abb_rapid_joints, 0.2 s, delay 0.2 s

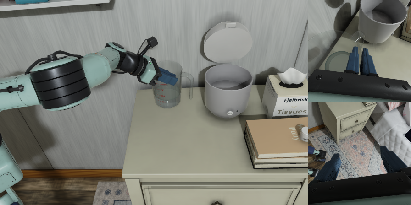R joints -28 3 -16 97 29 63 61, 346 -38 397, 11 74 -67, 87 25 42, 94. L joints 18 57 -90 114 139 63 78, 91 719 137, 34 72 -61, 88 -47 -6, 11. Torso joints 247. Camera 624 232 645, -61 46 -64, 66 75 -10
T_ROB_R: MoveAbsJ [-28.1,3.3,-15.6,96.6,28.8,62.8,60.7], vmax, fine, tool0;
T_ROB_R: g_MoveTo 94.0;
T_ROB_L: MoveAbsJ [17.7,56.6,-89.8,114.5,138.6,63.1,78.0], vmax, fine, tool0;
T_ROB_L: g_MoveTo 10.7;
Set_torso [247.1];

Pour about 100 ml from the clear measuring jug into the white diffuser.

T_ROB_R: MoveAbsJ [-28.1,3.3,-15.6,96.6,28.8,62.7,60.8], vmax, fine, tool0;
T_ROB_L: MoveAbsJ [28.6,56.2,-87.4,112.2,133.7,85.3,64.9], vmax, fine, tool0;
T_ROB_L: g_MoveTo 0.3;
